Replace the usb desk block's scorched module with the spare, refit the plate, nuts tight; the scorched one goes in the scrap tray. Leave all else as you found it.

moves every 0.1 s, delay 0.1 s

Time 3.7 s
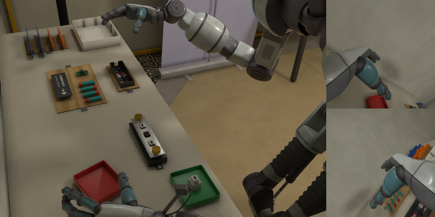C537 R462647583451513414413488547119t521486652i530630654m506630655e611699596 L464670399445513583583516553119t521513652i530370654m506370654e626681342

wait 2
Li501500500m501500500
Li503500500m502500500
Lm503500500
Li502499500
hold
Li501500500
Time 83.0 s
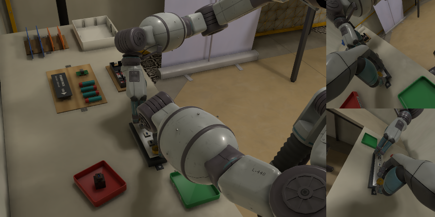C537 R484693503499600500522501402032t521531654i534584654m509584654e547653607 L503695463503600500530499405036t521469654i534415655m514411656e569628344

R496503499500461498500i500501500 L485502493499458503500e526533502
R496504498500459499500 L483503490498456503500m492508498e522532507
R496505497501457499500t500505500i499497500m500497500 L481503487498453503500t500495500i500504500m492507499e518536514
R496504497502455499500t500506500i499493500m500495500 L481505485498450503500t500493500i500506500m495506500e514540522
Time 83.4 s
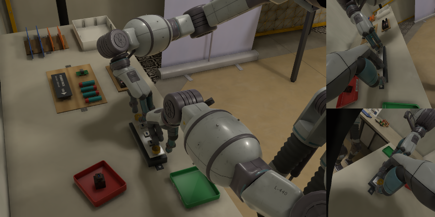C537 R484693503499600499573500432033t521531654i534585654m509584654e534651596 L501694463501600500577499436032t521469654i534416655m510417654e578642347

R498504497502458498500t500506500i500495500m500495500e469492472 L498506498499456502500i500506500m500504501e508542529
R500500499501466499500t500506500i500495500m500496501e471482482 L501502500498464502500t500499499i500505500m501504500e502533528
R501499501501479500500t500501500i500499500m500500501e478478494 L501499502498477501500t501497499i499501500m500500499
R500499501501493500500t502520493i499491497m499493496e488484502 L501500502499492501500t503483495i498507497m500505497
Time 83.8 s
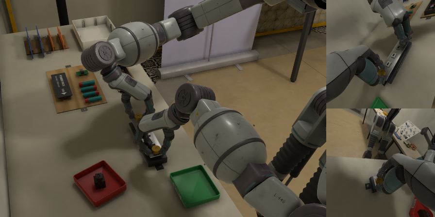C537 R482694502500600499598500481021t521536654i534578655m509578655e522644588 L499696461500600501599500489022t519465654i534423655m509423654e580655357

R500501500501509500500t505539484i497482494m499484492e496485512 L500501500499508501500t505464487i497516494m499514494
R500501500500524500500t507546478i497479491m499481490e505485523 L499501499499524500500t507450475i497523490m498523489
R501499500500532500500t507547476i497478491m499480490 L499500499500532500500t507450475i497524490m498523489
R501499500499534500500 L499499499500534500500t507450474
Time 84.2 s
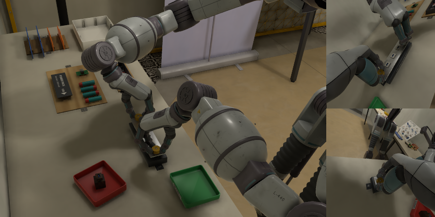C537 R482695502500600501593500462015t521540653i534576654m509576653e524639595 L499696462500600499595500469014t520460652i534426653m507426652e580649351

R501499500499527500500t506545478i496480492m498481491 L498499500501526500500t507452476m501518491
R502499500499513500500t505541480i495482493m498482492 L498499500501513500500t507456479i494520492m502516492
R502499500499504500500t504537484i495485494m498485493 Lt506461483i495516494m502513494
Rt504532487i496487495m499487495 L498499501t505467487i495514495m501511495
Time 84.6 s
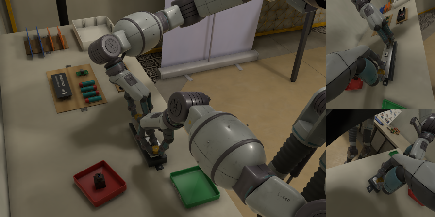C537 R482695502500600500577500436014t521540653i535575654m509576653e529640601 L499696461500600499582500442013t519460652i535426654m508426653e579643347

Rt503529489i497488496m499489496 Lt504473491i496511496m500508497
R501499499500506500500t503527490i498488496 L498499501501506500500t504480494i497508497m500505498
R501500499500517500500t503526490i498489496m500490495 L499500501500517500500t503482494i498507497m501504498e492483493
R501500499500527500500t502525491m500490496 L499500501500526500500t503483495i498507498
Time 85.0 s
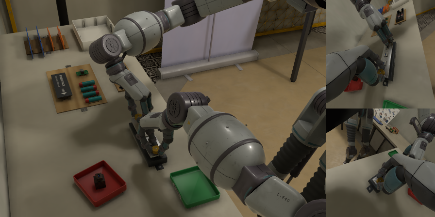C537 R482695503500600501572500431015t522540653i534576654m508576653e531639604 L499696462500600500578500437015t519461653i534425654m508426653e577639345

R501500499499535500500t502528489i497488495m500489495e523494528 L499500501500533500500t503478493i497510497m501506498
R501500499499540501500t503534486i497485494m500487494 L499499501501536500500t505467487i496516494m500512495
R500499499499541501500t504536484i497483494m500485493 L499499502501537499500t506464485i496518493m499514494e475474502
R500499499499541501500t505542480i497480493m499483492 L499499502500537499500m499513494e473478508
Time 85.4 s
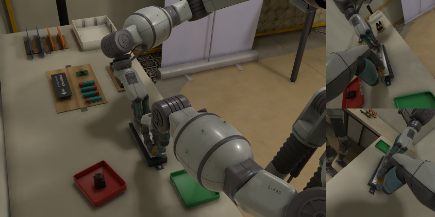C537 R483695503500600501527501404015t522540653i534576653m508576653e541637615 L499696461499600500539500408015t519460652i534425654m509425653e569628344

R500499499499540501500 L499499502500536499500i497517493
R500499499499538501500t504541480 L499499502501535499500t505466486
R499499499499537501500t503539482i496482493m500484493 L500499502501534499500t505467487i497516494m500511495
R499499499499537501500t503536484i496484493m501486493 L500499502500534500500t505468488e474497522
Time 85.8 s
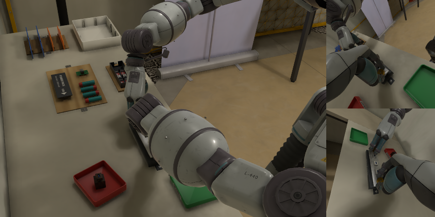C537 R483695503501600501470501405013t522541652i535575654m507575653e549634623 L499696461500600500486500401014t519460652i534425654m508426653e559625350

R499499499499538502500t502534486i496485494m501487494 L500499502499535500500t505469489i497514495m501510496
R498499499500540502500t502531488i497486495m500488495 L500499502499537499500t505471489m501509496
R498499499500543501500t501530488i497486495m500488495 L500500502500539499500t504472490i497514495e470494532
R498499500500543501500m500489495e516545473 L501500502500540499500t504474491i497512496m500508497
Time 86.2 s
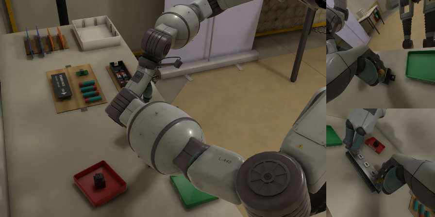C537 R483695502501600500423501437015t522540653i534575654m508576653e557645620 L498696461499600500438500422015t519460653i534425654m508425653e548624361

R498499500501539502500t501530488i497487495 L501499501499537500500t504475492
R498499500501528501500t500517495i499493498m500494498 L501499501499527499500t502486496i498507498m500504498
R498499500501512501500t500502500i500499500m500499500 L501500501499512499500t500499500i500501500m500501500
R498498501501496501500t501500500i500501500m499500500 L501499501499496500500t499500500i500500499m500499500
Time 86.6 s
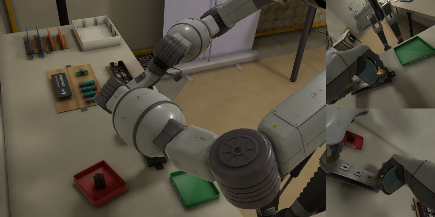C537 R483695502501600499402501479016t521539653i534575654m509576653e560658610 L498696462500600501410500457016t520461653i534424654m508425653e541622370

R498498501501483501500t500500499m500501500 L501499500500483500500t499500500
R499498501500472500500i500501499 L501498500500473500500t499499499i500499500m500499500e517503478
R499498500500462499500t499501500i500501500m500502500 L500498500500464500500t500500499i500499500m500499500
R499497500499457500500t500497500i500505500m500505500 L500498500501460500500t501503499i500495500m500495500e528503468
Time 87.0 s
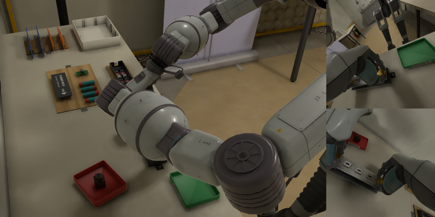C537 R483694502500600501413501451020t522537653i534578653m509578653e557646619 L499695462500600499427499432020t518464653i535423654m508424653e547623362

R499498501499458500500t499493500i500508501m500508500 L501499499501461500500t502506499i499492500m500492500
R498498501499461499500t499493500i500506501 L500498499501463500500t503506500m501493501
R499498501499462498500t500497500i500502501m500503501 L500498500501464500500t502503501i499497501
R498499501499462499500m500500501 L500499500501465501500t501500501e524499476
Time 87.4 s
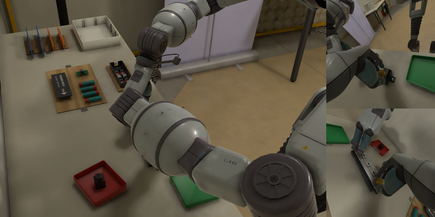C537 R483694502499600502457501410035t521530653i534585655m509585654e549633623 L499695462501600499476499403034t521470652i534415654m509416654e558624351

R501500499499462499500t500501500 L500500500501465501500
R504500499499461498500 L501500500501465501500e530520486
R505500499500459498500i501497499 L502500500501464501500e537539494
R501499499500459499500 L501501499501462501500
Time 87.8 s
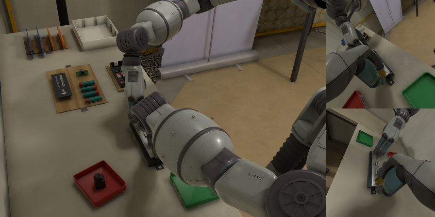C537 R483694503499600500513500401033t521531653i534584655m509585654e540634617 L499695462501600499528499404033t521469653i533415655m509416654e570631345

R499501499500459499500 L499501499500461501500
R498502499501458498500i500501500 L499501500500461501500
R499502499501455499500t500503500i500498500m501497500 L499502500500459501500t500496500i500504500m500503500
R500501499501451499500t500506500i500494500m501494500 L499503500499454501500t500494500i500504500m500505500
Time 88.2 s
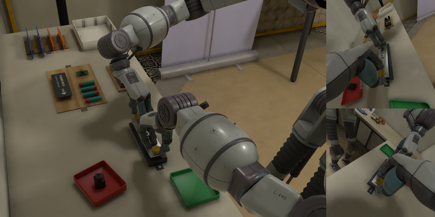C537 R483694502500600499569499427033t521531653i534584654m509584654e529638603 L499695462501600501576499435032t521469653i533418654m509416654e579644347

R500501500502453499500t500509500i500491500 L500502501499455501500i500504500m500505500
R499501500502462500500t500504500i500496500m500496500e475497470 L500501500499464502500t500496500i500504500m500505500
R499500499502476500500t500499500i500499500m500499500e481490483 L500500500498477502500t500496500i500504500m500505500
R500500499502492500500t501516495i499494498m499493497e489488495 L500500500498491501500t501493498i500503499m500503499
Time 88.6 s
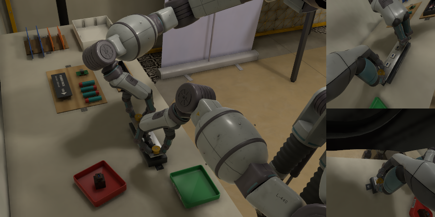C537 R482695502500600499598500481021t522536654i534577654m509578654e519636592 L499696462500600502599500488021t521464653i533423655m509422654e582658358

R500499500501507500500t504537486i497484494m499484493 L500500500499507500500t504473490i498512495m499511494
R500500500500523500500t506550474i496476489m498476488 L500500500499523500500t505464485i497516493m499514492
R501500500500532500500t506544479i497479492m498479490e516499524 L499499500500532500500t506461483i497519493m499516492
R501499500500534500500t505540482i497480493m499480491e520502525 L499499500500534500500t505456479i497521491m499518491
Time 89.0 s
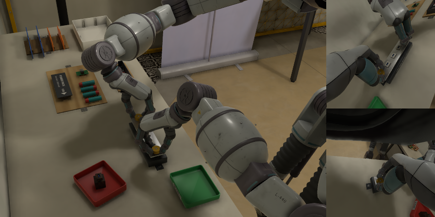C537 R482695502500600500593500463015t521540652i533575653m508576653e522634597 L499696462500600499596500471015t523460652i533424654m509425653e581652352

R501499499499527500500t507544479i497478492m500481491 L499498501501527501500t504453475i497524490m499519490
R501499499499514500500t507544478i496478491m500481491 L499498501501514500500t502454476m499517491
Rt506540481i496481492m499483492 L499498502501505500500t500459480i496520492m499515493
Rt506534486i496485494m499485494 L499498502t498462483i494518493m499513494
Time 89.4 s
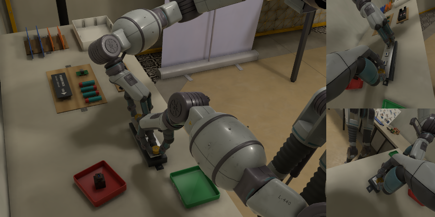C537 R482695502500600501577500436014t520540652i535574654m509575653e526635602 L499696461500600499582500443013t526459652i536425654m509426652e580645348

Rt505528489i496488495m499488495 Lt498465485i495517494m499512495
R501500499499505500500t505523492i496490496m500490496 L499498502500506500500t497469487i496515494m499510495
R501500499500515500500t505520494i497491497m500492497 L499499502500516500500t497471489i497515495m500509496
R501500499500526501500t504521493 L499499502500526500500t496472489
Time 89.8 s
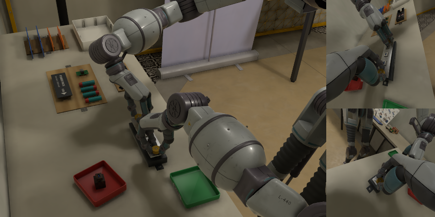C537 R482695502501600500572500431015t521540652i534575654m508575654e528635605 L499696461500600499578500438014t525460652i534424654m508426653e579643347

R501500500500535501500t504525491i498488496m500490496 L499499502501534500500
R501500500499540501500t504528490i497486495m500489495 L499499502501538500500t496470488
R500500500499541501500t506532487i497484494m500487494 L500499502501538500500t495469487i498516494m500510495
R500500500499541501500t507534487m500486494 L501499502500538499500t494467486i497518493m500510495
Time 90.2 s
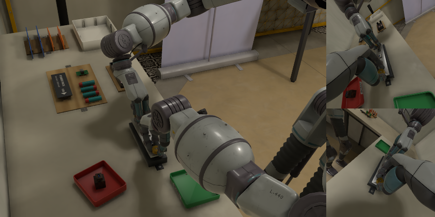C537 R483695502500600501528501404015t520540652i534574654m508575653e539633617 L498696461499600499539500408014t528460652i533423654m508427652e571632345

R500500500499539501500 L501499503500537499500t492466485i497520492
R499500500499537501500t508533487m499486494 L502499503500536499500t490466485i497521492e475492517
R499499500499536501500t509530488i496487495m499487494 L502499502500536499500t488465484i497522491
R499499500500536501500t509528490i496488496m499488495 L500498501500535500500t488464483i497519493m500512494
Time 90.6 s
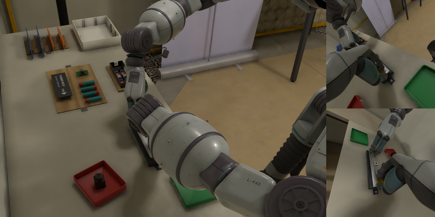C537 R483695502501600501471501404014t518540652i535573654m509576654e547630624 L499696461500600500489500401012t530458652i534426653m508425653e561629351

R499500500500537501500t510526491i496489496m499488495 L498499501500534500500t488464483i497516494m500516493
R498500500500538501500t511525491m499488495 L498499502500536500500t487462481i497517493m500518491e470493526
R498500500500541501500t511524492i497490496m499489495 L496498502500538500500t497463482
R497500501500543501500 L494498504499540500500t497467484i499509496m500518491
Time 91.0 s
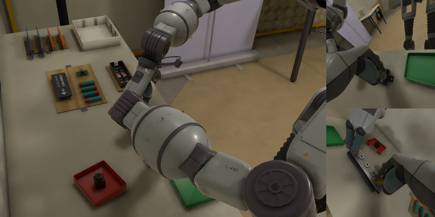C537 R483695502501600500425501433015t517540652i534573654m509577654e553639622 L500696461499600501441500419006t530454651i532433651m508423654e551628360

R497500502500540501500t513525492m500487495 L495498505499538500500t496470486m500517492
R497500502501533501500t510519495i498493498m500490496 L494497503499532500500t495486493i499507497m500514493e474489528
R497500502502518500500t504506499i499497499m500497499 L495497502t490499500i499502499m500507497
R499501500501501500500t500501500i500498500m499503501 L495497501499500500500t486519507i500492502m501495501
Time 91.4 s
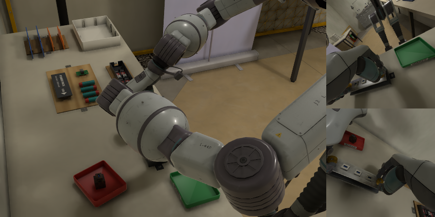C537 R483694502500600499402499479016t516538653i534575654m509575654e556652614 L500696462500600501410500457000t539437644i533431652m508428652e542625370

R500500499501487500500t500500499i500499500 L495496501500486500500t484531509i501485503m501488502
R500500500501476499500t501501499i500500499m500504500 L495495502500476500500t485535510i501485503m501488503
R499500501501466499500t501500499 L495497502500468501500t483537508i501493501m501492501e519504477
R499501501500459499500t501498500i500502499m500504500 L495502502500462501500t481534505i500498500m500498500e525505472
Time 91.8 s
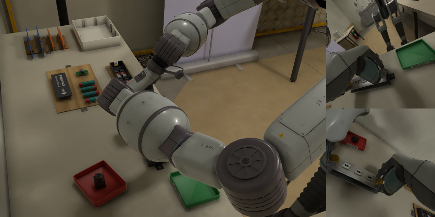C537 R483694502499600500411500455020t515537652i535576654m508579654e554642620 L500694461500600499424500435022t531459652i534416655m509416655e548626363

R499500502499459499500t503493500i499507500m500507500 L498502501501462500500t489513500e528506471
R499498501499462499500t505493501i499509501m500505501 L500498499502464500500t499496500
R500498500499464499500t504496501m500502500 L501498499502466501500t503490500
R500499500500464499500t502500501i500502501 L498498500501466501500t504491500m499502500
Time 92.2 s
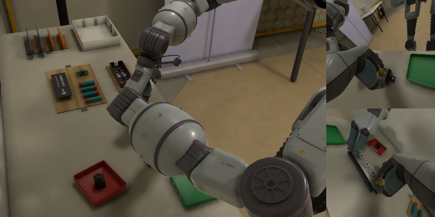C537 R483694502499600501451500413034t519530653i534584654m509585655e548630625 L499695462501600499469499405041t518476654i534415655m510413655e559628352

R499500501500464498500t501501500 L495499500501466501500e522499480
R498501501500463498500t501501500 L493499500501465501500m498505499e525505483
R498502500500462498500 L491500499501463502500m497506498e529519489
R498503499500460498500 L489501497501460502500m495507498e529522492
